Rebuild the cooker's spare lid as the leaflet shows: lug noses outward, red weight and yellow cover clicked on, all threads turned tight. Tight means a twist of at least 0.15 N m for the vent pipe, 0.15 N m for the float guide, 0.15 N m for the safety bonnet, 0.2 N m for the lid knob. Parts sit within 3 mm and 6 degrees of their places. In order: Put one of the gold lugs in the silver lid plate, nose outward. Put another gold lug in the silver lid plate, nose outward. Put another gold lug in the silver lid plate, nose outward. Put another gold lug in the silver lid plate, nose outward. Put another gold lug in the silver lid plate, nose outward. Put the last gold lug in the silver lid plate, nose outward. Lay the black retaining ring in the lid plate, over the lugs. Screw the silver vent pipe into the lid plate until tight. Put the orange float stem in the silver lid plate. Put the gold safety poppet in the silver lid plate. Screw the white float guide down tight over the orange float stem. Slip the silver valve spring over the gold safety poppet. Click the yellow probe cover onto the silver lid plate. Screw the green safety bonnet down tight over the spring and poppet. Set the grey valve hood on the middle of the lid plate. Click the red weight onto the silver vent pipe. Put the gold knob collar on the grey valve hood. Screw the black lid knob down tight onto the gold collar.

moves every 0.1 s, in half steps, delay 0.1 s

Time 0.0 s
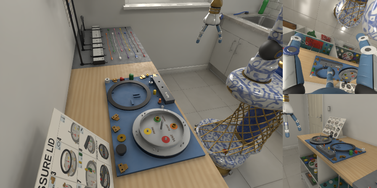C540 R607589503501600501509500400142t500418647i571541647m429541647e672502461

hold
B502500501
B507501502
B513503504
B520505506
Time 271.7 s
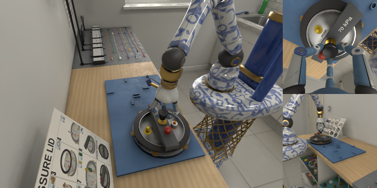C540 R526621370499600500595501532038t500473646i524514646m477513646e570514424

hold
hold
R502504500
R504508503
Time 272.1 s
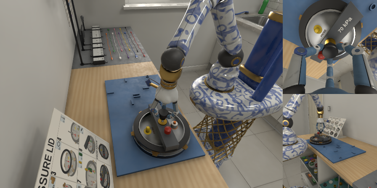C540 R527621370500600500594500534038t500473646i524514646m477513646e569514424

R502510502
R500510502
R500512500
R500512500
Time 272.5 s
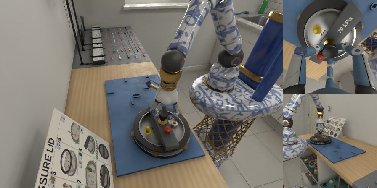C540 R527623370500600500594500534038t500473646i524514646m477513646e568515424

R500510500
R500508500498508502500
R500506502498548502500
R500502502500592500500
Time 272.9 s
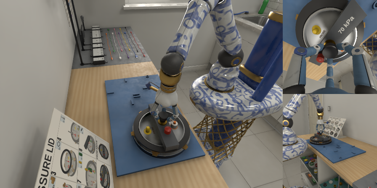C540 R527625370500600500595500532038t500473646i524514646m477513646e567515423

R498502502500614498500
R500502502500620498500
R500502502500620500500
R500502500500620500500
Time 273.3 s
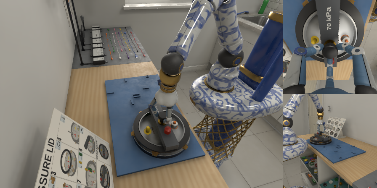C540 R527625370500600500595500468038t500473646i524514646m477513646e571514419

R500502500500620498500
R500502500500620498500
R500502500500618500500
R500502500500618500500
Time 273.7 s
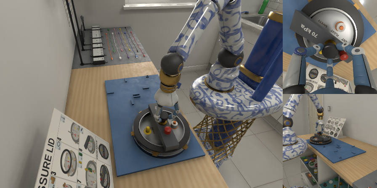C540 R527625370500600500535500406038t500473646i524514646m477513646e574513414

R500502500500620498500
R500502500500620498500
R500502500500620500500t500512496i485492493m513491494
R500502500500620500500
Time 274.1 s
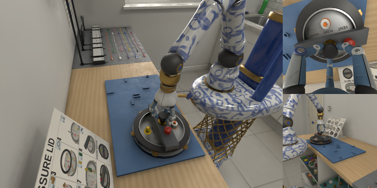C540 R527626370500600500441500419038t500473646i524513646m477513646e577513410

R500502498498618500500
R500502498498618500500
R500502500500620500500
R498502500500620498500
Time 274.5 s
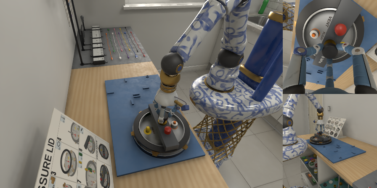C540 R527626370500600500400500494038t500473646i524514646m476512646e580512407

R498502498500618500500
R498502498500618500500e519504473
R500502498500620500500
R498502500500620500500
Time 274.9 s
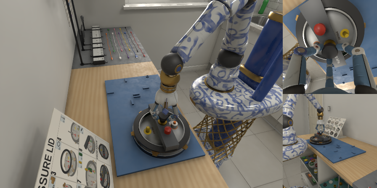C540 R527626370500600500432500573038t500473646i523514646m476512646e584513402

R498502500500620500500
R498502500500618500500i486491494m515492494
R498502500500618500500
R498502500500612500500
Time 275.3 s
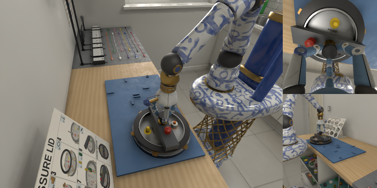C540 R527626370500600500513500599038t500473646i523514646m476512646e587514397

R498502500500572500500
hold
hold
hold
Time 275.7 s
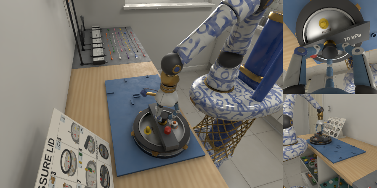C540 R527626370500600500561500579038t500473646i523514646m476513646e589515394

Rt500506498i493495497m508496497
R498500500500494500500t500499500i499500500m501500500
R498500500500452500500i501500500m499500500
R500500500500408502500t500498500i501500500m499501500
R500500500500386502500t500498500i502500500m499501500
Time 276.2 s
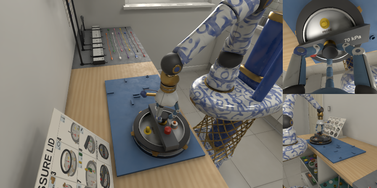C540 R527626370500600500556500583040t500472646i524515646m475513646e588515395

R500500500500382502500t500497500i502501500m499502500
R500500500500382500500i503501500m498502500
R500500502500382500500i501501500
R500498500500382502500t500499500i501500500
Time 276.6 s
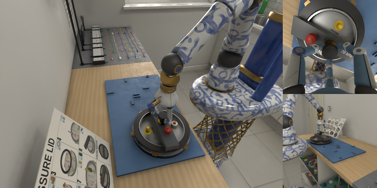C540 R527626370500600500466500594046t500469646i526516646m473515646e585513400

R500498500500382502500t500499500i501500500m499501500
R500500500500382500500t500499500
R500500500500384500500t500499500i501501500
R500500500500384500500
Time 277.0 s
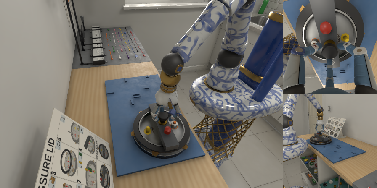C540 R527626370500600500410500543048t500468646i528516646m472516646e582513404

R500500500500382500500i501500500
R500500500500382500500
R500500502500382502500
R500500502500384502500
